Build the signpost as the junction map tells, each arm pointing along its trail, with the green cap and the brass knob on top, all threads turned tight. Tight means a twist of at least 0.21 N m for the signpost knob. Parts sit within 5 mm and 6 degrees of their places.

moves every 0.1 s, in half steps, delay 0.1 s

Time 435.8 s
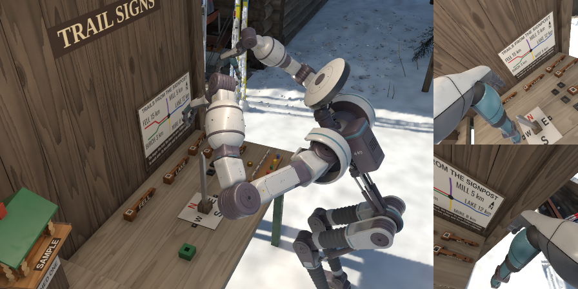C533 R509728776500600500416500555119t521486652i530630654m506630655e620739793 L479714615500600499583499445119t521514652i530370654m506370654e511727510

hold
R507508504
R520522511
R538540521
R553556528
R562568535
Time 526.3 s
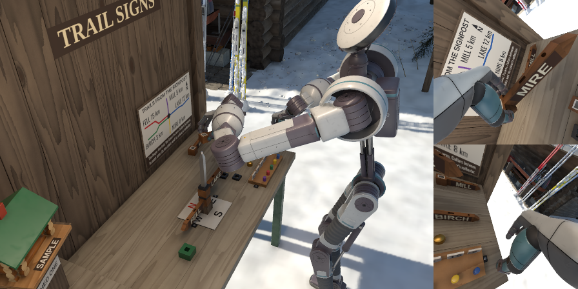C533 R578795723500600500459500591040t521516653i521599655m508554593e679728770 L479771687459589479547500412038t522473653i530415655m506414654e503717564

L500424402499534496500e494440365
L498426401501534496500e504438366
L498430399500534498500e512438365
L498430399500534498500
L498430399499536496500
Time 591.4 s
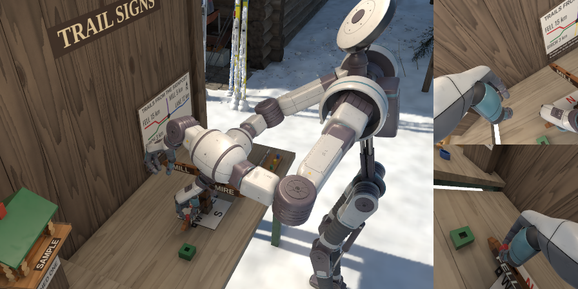C533 R458805574498600501400498493003t522540653i524573654m509556579e555730666 L442727556500600500590500456026t521465653i530419655m506419654e549692470

hold
R500502500
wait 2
R500500500t501508498i501492498
R500498500t500502500i500498500
Rt500499500i500501500
hold
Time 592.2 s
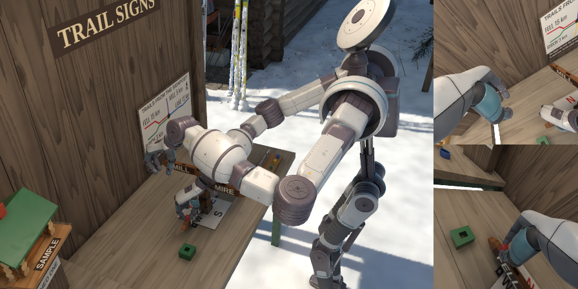C533 R458805574498600501400498493006t522539653i524575655m509556579e555731666 L442727556500600500590500456026t521465653i530419655m506419654e549692470

Rt500499500
Rt500499500i500501500
Rt500496500i499504500
R500498500t500491500i498510500m500498504
R500490500t500489500i498512500m500497506
R500480498t500488500i499513500m500499509
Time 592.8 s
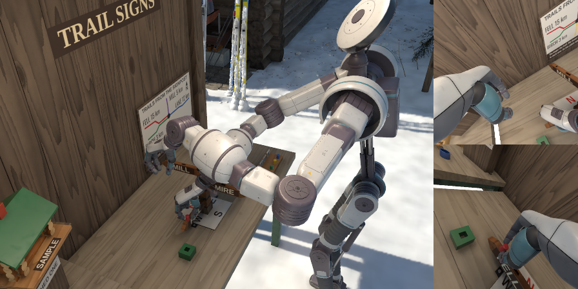C533 R458804574498600501400498493020t522529653i522586655m509553584e555730667 L442727556500600500590500456026t521465653i530419655m506419654e549692470

R500464498t500489500i499511500m500500508e490480510
R504450499t499493500m500501507e488474516
R516440502i499504500e490476526
R532438503t500499500m500501503e496480536
R550428507e495478548
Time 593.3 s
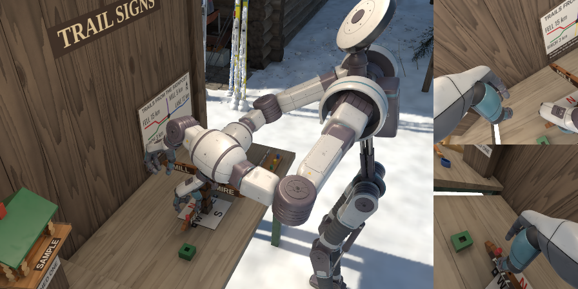C533 R461792574498600501400498493033t521521653i521595655m509554592e553726672 L442727556500600500590500456026t521465653i530419655m506419654e549692470

R559410513
R562400514
R562400518e495464550
R561400520e493460548
R561400522e496458544
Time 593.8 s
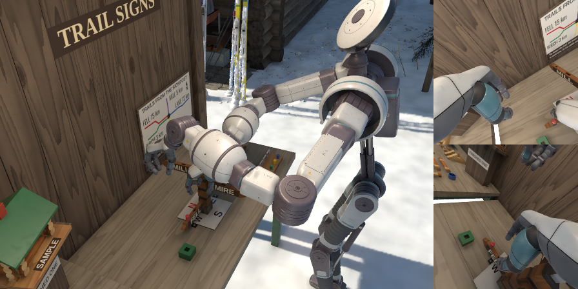C533 R478765579497600501400497493034t521521653i521595655m509555593e552718686 L442726556500600500590500456026t521465653i530419655m506419654e549692470

R560402524e489438547
R557398527e487416548 L499500504
R559402530e487400550 L499506520
R558402532e493398550 L498512543
R558402534500498498500e497388551 L497522569
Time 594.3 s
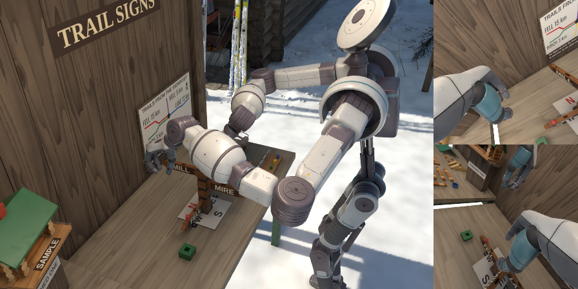C533 R492742585497600501400497493034t521521653i521595655m509555593e550698699 L442728560500600500590500456026t521465653i530419655m506419654e547697472

R557404538501496496500e505390552 L498528590
R558404542501496496500e511412552 L503534605
R558404544501496496500e518436549 L508534610
R559406548500496498500e521448550 L514538612
R558406550500496498500e523450550 L517538613
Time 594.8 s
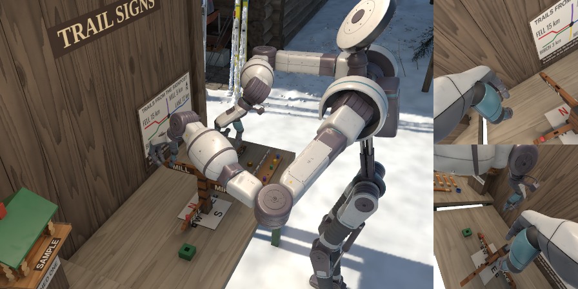C533 R506718596497600501401497490034t521521653i521595655m509555593e553677713 L442736586500600500590500456026t521465653i530419655m506419654e535715489

R558412552500496498500e527454553 L522542612
R557414556501496496500e531456554 L526542611
R556414562501496496500e536456557 L531540608
R557418566500496498500e542460561 L535542606
R556424570500496498500e547466566 L540546603
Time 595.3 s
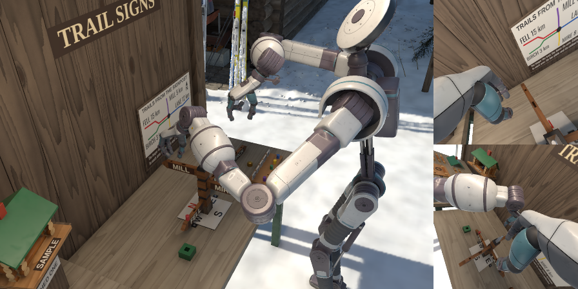C533 R521697611498600501401498486034t521521653i521595655m509555593e562667728 L449747614500600500590500456026t521465653i530419655m506419654e526728507

R552430569500496498500e547468562 L540542595
R534456549 L527528562
hold
L498498500
hold
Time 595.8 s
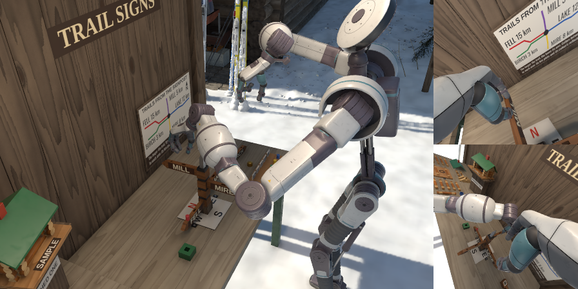C533 R528687621498600500401498484034t521521653i521595655m509555593e568663736 L454752627500600499590500456026t521465653i530419655m506419654e524734517

hold
hold
R501498504
R501498504
hold
